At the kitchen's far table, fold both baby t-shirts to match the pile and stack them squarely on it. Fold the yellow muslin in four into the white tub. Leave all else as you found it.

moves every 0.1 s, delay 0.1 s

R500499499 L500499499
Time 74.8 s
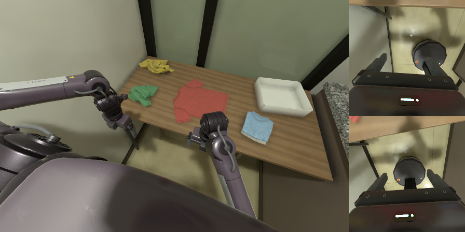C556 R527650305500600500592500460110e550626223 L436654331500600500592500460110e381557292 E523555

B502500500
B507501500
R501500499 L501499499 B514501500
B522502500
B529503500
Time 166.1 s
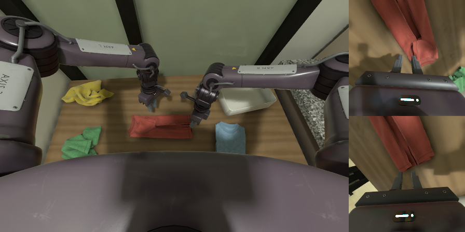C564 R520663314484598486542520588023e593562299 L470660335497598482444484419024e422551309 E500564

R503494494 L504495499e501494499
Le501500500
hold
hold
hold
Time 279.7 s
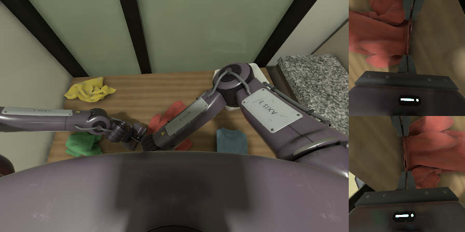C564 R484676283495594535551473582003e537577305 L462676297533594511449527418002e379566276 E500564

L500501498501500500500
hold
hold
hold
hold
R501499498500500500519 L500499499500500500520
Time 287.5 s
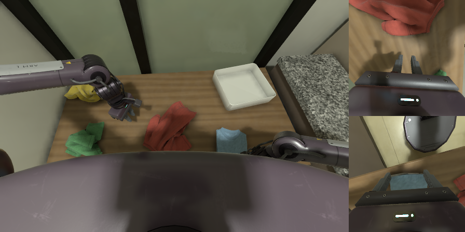C564 R565667265500600500401499512090e627556246 L446653319508600497466500406022e383552286 E500564

R499518496e497511511
R499519497e497512507
R500519498
R500517500
R500514500
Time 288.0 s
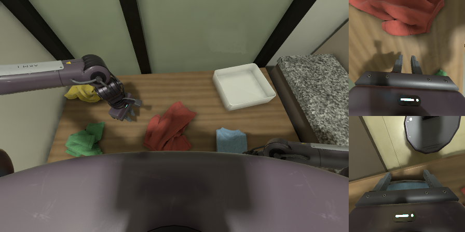C564 R564678264500600500401500511090e626561251 L446653319508600497466500406022e383552286 E500564

R500507499
hold
hold
R500500500
R500500502
R500499504
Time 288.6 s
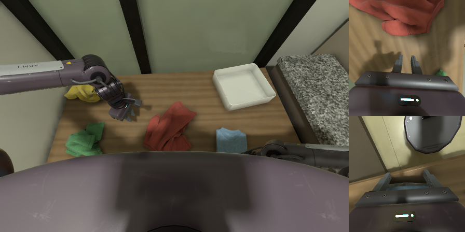C564 R565681264500600500401500511090e625563253 L446653319508600497466500406022e383552286 E500564

R500499505
R500500505
R501500504
R501500504
R501499505
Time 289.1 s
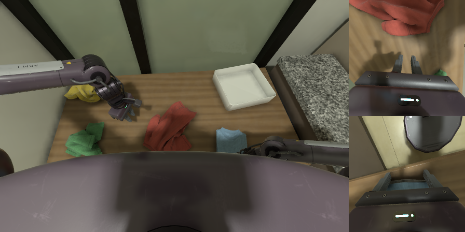C564 R565681267500600500401500511090e624563254 L446653319508600497466500406022e383552286 E500564

R500499505
R500500504
R500500505
R501500506
R501500505
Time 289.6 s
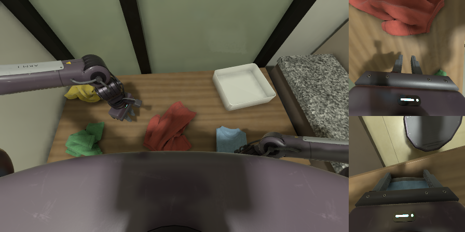C564 R565681270500600500401500511090e624564256 L446653319508600497466500406022e383552286 E500564

R501499505
R500499505
R500500505
R501500504
R501499504
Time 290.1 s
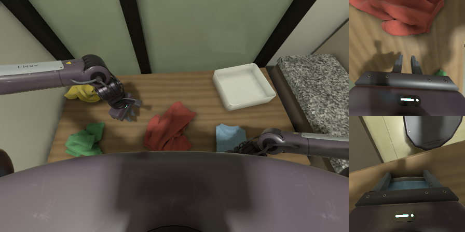C564 R566681274500600500401500511090e624564257 L446653319508600497466500406022e383552286 E500564

R500499505
R500500505
R500500505
R501500505
R501500505
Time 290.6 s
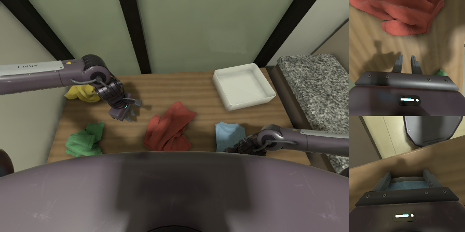C564 R566681277500600500401500511090e623564258 L446653319508600497466500406022e383552286 E500564

R500500505
R500499505
R501499505500501500500
R501500505
R501500505
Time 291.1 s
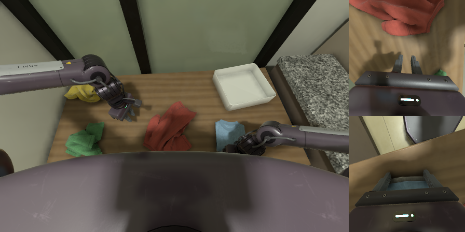C564 R567681279500600500401500512090e623564259 L446653319508600497466500406022e383552286 E500564

R500499505
R500499504
R500500504
R501500505
R501500504
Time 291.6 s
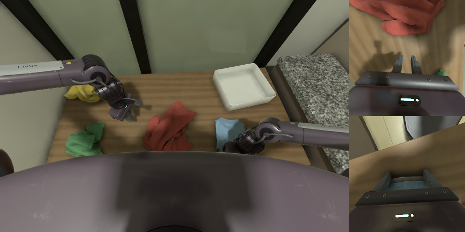C564 R567681283500600500401500512090e622565261 L446653319508600497466500406022e383552286 E500564

R500500502
hold
hold
R500494497 L500499499500502501504
R500490495500500501500 L501500499501504502500
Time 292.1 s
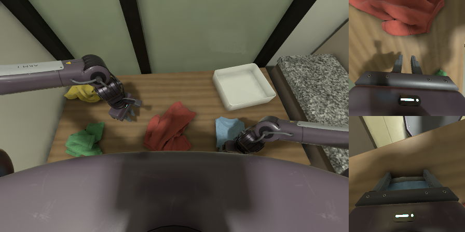C564 R567680283500600500401500512090e623564260 L446653319508600497465500406022e384552286 E500564

R500488494 L501500498502505503500
R499488494 L501500498502505503500
R499487494500501500500 L501501499501505503500
R499487495500502500460 L501502499501506504500
R498488497500505500460 L502502498501507503500
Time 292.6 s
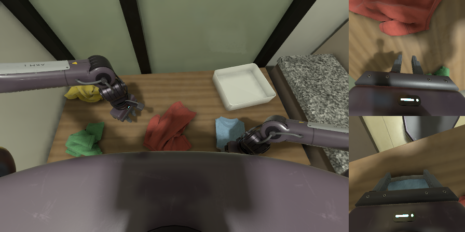C564 R567674281499600500401499513090e624562257 L446654319502600499457500410026e386552289 E500564

R497488498500508500460 L503501498501508501500
R494486498500511500500 L503502498501509500500
R490485498500514500500 L503503497500510500500
R486486499500515499460 L503503497500511500500
R483486499499515499460e495503519 L504504498500511500500
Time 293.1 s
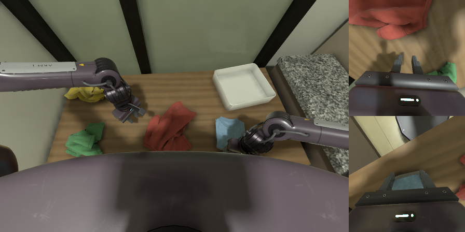C564 R563667280499600500406499533060e625560255 L448655318500600500442500419026e388553291 E500564

R481486499499515500472e493503521 L504504498500511500500
R479486499500515500500e492504522 L504504497500511500500
R477488498500516500500e489506525 L504504497500512500500
R476491498500517500500e485508528 L504504497500512500500
R476494498500517500500 L504504497500512500500
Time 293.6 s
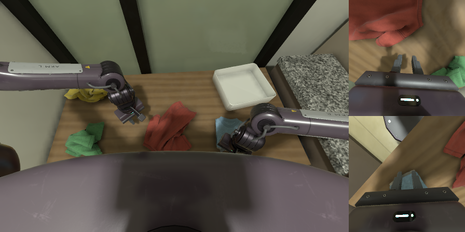C564 R552660280499600500419500559025e621562266 L451658317500600500425499434026e390553293 E500564

R476496499500516500500 L504504497501511500500
R475499499500516500500 L504504497501510500500
R474500498500516500500 L504504497500510500500
R473500498500516500500e473507531 L504503498500510500500
R473501498500516500500e470502533 L504503498500509499500
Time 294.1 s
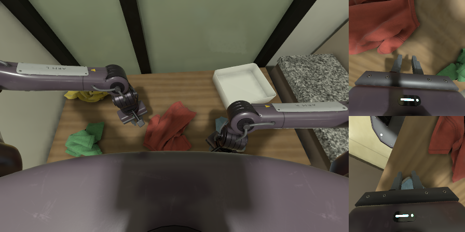C564 R537659279499600500443500582025e607569285 L454660316500600500412500452026e393554295 E500564

R473501499500515500500e468500531 L504503497500509499500
R472501498499515500500e466499529 L504503497500509500500
R473502498500515500500e465498526 L504503498500509500500
R474502498500515500500e466497523 L504504498500509500500
R475502498500514500500e467496520 L504503497500509500500e506498505
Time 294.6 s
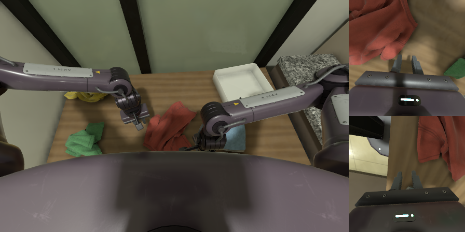C564 R522660279500600500469500595025e589568300 L456662315500600500405500468026e395555297 E500564

R476502499500514500500e468496516 L503503497500509500500
R477503499500513500500e472499512 L504503498501508500500
R478503499500510500500e475499510 L504503498500507500500
R480504499500508500500e476496510 L503503497500506500500
R482504500500508501500e478499505 L503503498500505500500
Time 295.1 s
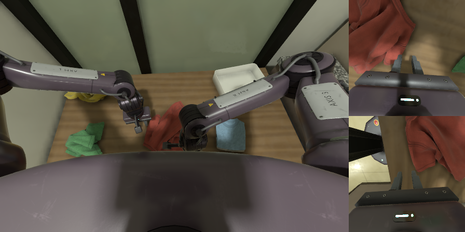C564 R510662279500600500489500599025e575568306 L458664315500600500402500482026e398554298 E500564

R484505500500507500500 L503503498500505500500
R484506501500507500500 L504503498500505500500
R485507501500506500500 L504503498500505500500
R487506501500506501500 L503503498500505500500
R488506501500505501500 L502503498500504500500
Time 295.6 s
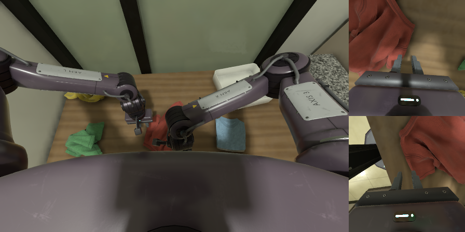C564 R501665280500600499502501600025e565570308 L459666314500600500400500492026e399555299 E500564

R489505501500505500500 L502502498501503500500
R493502500 L501501498501502500500
L501500499
R501500499
hold
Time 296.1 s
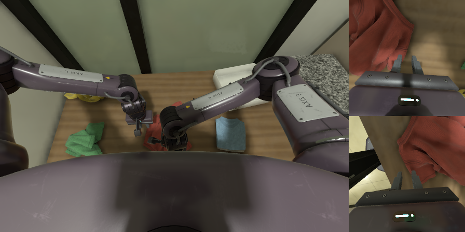C564 R497667281500600499508501600025e561572308 L460667314500600500400500496026e400556300 E500564

hold
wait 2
R502499499 L501499499
hold
hold
R501500499
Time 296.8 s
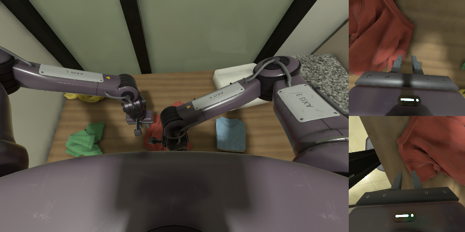C564 R498667280500600499508501600025e561572308 L460667314500600500400500496026e400556300 E500564

hold
R500500500501498500500 L502500500500502500500
R498501501502493500500 L504502500500506499500
R497504503503489500500 L506505500499509498500
R496508503503487500500 L506509499499510497500
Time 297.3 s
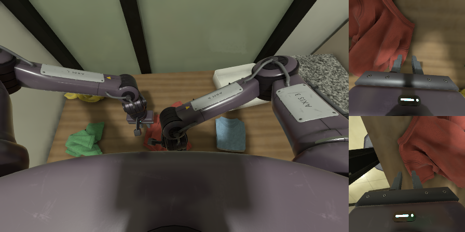C564 R497668281500600501501499600025e560572308 L461668314501600500400501502026e401556300 E500564

R497513503504486500500 L505513499500511497500
R498517502504486501500 L504516500500511497500
R499520501503488501500e495504499 L503519499500509497500
R500523500502493500500e494506498 L502521499500505499500
R500519500501497500500 L501516499
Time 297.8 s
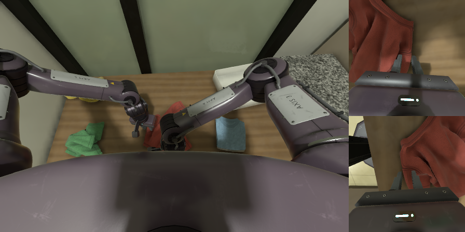C564 R496677283498600507477493597025e556574308 L463677314506600498402507520026e402560301 E500564

R501509499 L501507499
hold
hold
hold
L500500500
R500501499 L500501500
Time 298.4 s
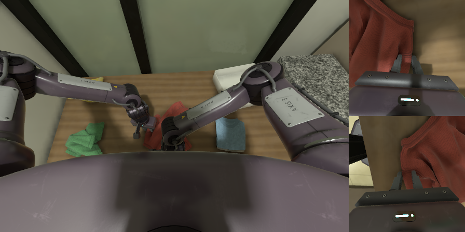C564 R496681283498600507476492597025e555576307 L463681314506600498402506520026e404562301 E500564

R500502499 L501501499
R501502499 L501501499
R501502499 L501501499
R501503499 L501501499
R501503499
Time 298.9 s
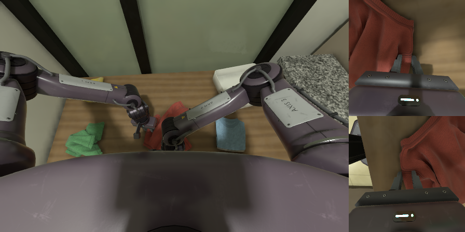C564 R496682283498600507476492597025e555577307 L463682314506600498402506520026e404563301 E500564

R501503499 L500500499
L500501499
hold
hold
L501501499
hold
hold
R501503500500500500494 L501501499500500500493
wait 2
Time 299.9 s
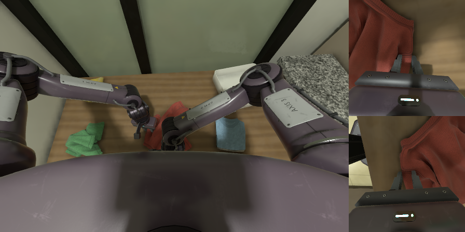C564 R495682283498600507475493597025e555577307 L463682315506600498402506520026e405564302 E500564

R501502500 L501501499500500499504
hold
hold
R501503500500500500495 L501501498500500500495
R500503501
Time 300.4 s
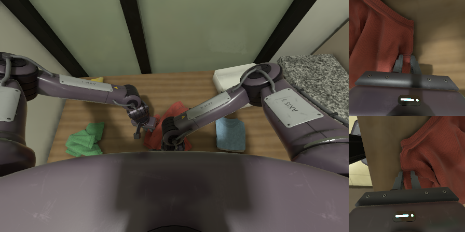C564 R495682283498600507475493597019e555577307 L463682315507600499402507520020e404564301 E500564

L502501498
hold
R501502500
hold
R501502501501500500495 L501502499500500500495
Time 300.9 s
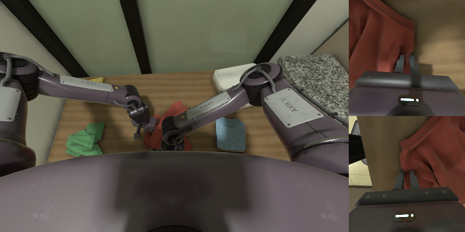C564 R495682283498600507475493597015e555577307 L463682314507600499402507520014e404564302 E500564

hold
R500503501500500500495 L501501499
R500503501500501500504
R501502500500501500490
L501502499
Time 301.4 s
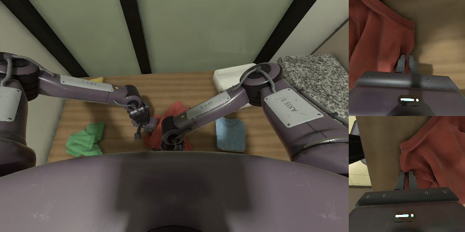C564 R495682284498600507476493597009e555577307 L464682315507600499402507520010e404564302 E500564

R501503500500500500507
hold
hold
hold
hold
hold
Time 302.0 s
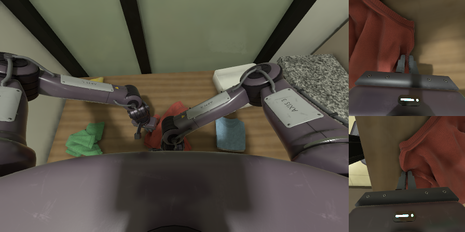C564 R495682284498600507476493597010e555577307 L464682315507600499402507520010e405564302 E500564

R501502500500500500496 L501501499500500500497
R501503500
L501502498
R501502500500500500504
hold
R501503499
L501502499
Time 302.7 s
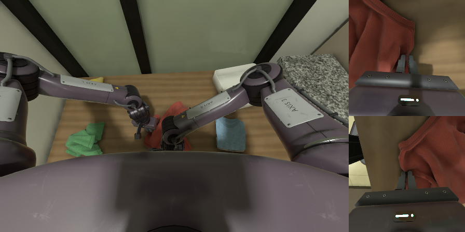C564 R495682284498600507476492597005e556577307 L464682314507600499402507520006e405564302 E500564

R501503499500500500490
hold
hold
R501502500 L502502498
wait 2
R501503500
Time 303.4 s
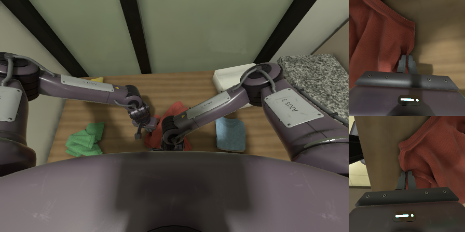C564 R495682284498600507476493597005e556577307 L464682314507600499402507520006e405564302 E500564

hold
hold
R501502499
L501503499
R501503499
L501502499
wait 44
R503496500499503500500 L501496500500497501500
R505489500499506500500 L500491502500494501500
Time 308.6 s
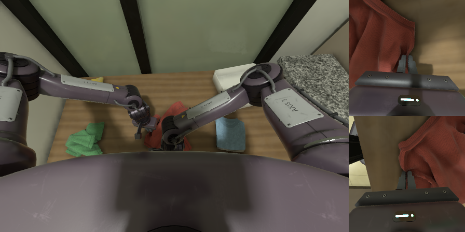C564 R495682285498600508476492597003e555577307 L464682314507600499402507520006e405564302 E500564

R506484500498507500500 L501487503500493501500
R506481500498507500500 L501485504500492501500
R507479501499508500500 L500483504500492501500
R507478502498509499500 L500482505500492502500
R507478504498509499500 L500481506500491502500
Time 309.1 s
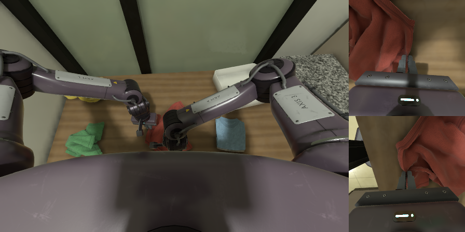C564 R498672285499600505490495599003e562572308 L464674317505600499400505506006e403560301 E500564

R508477504498509500500 L501480507500490501500
R509476505498510500500e513483503 L500479508500489502500
R509475505498510500500e509476504 L500478509500489502500
R510474506498510500500e509473503 L500477509500489502500
R511474507498510500500e510469502 L500475510500489502500
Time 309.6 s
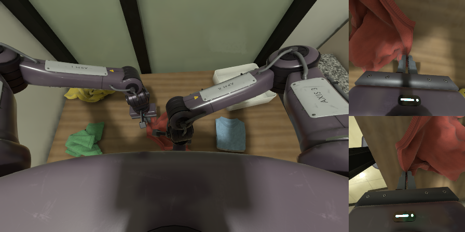C564 R502660288500600501507499600003e567564309 L464664321502600500401502488006e402556301 E500564

R511474509499509500500e511467501 L501475510500489501500
R512473511500507500500 L502474512500488501500
R513473513500507500500e517476495 L503472513500488501500
R515474515500508500500e516469494 L505471515500488501500
R515474517500508500500e517471492 L508470516500488500500e509483505
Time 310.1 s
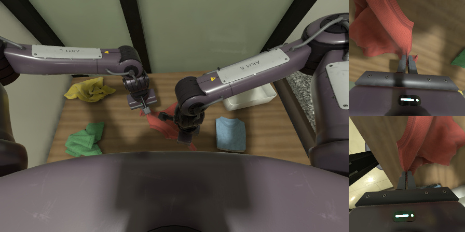C564 R509644295500600500524500597003e576544308 L464648328500600500407500464005e403548302 E500564

R515473518500507500500e519478491 L509469517500487500500e515475505
R515473519500507499500e516474489 L510469517500487500500e517470507
R515474519500508500500e514473489 L511469518500488500500e519474504
R513474518500508500500 L510470518500488500500e519476504
R513473518500507500500e512480488 L510470518500488500500e518477502
